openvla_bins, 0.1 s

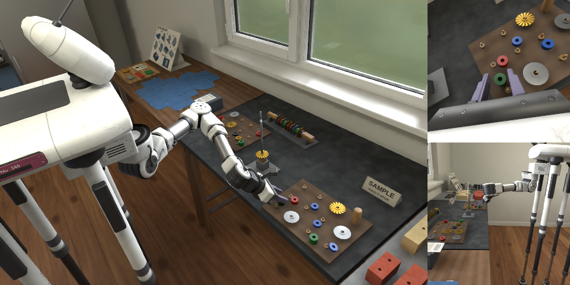R 252 200 1125, 77 38 52, 26 54 -80, 38. Base. Camera 902, -13 -80 -58

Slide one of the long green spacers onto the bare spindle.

129 132 131 128 128 128 87 128 128 128
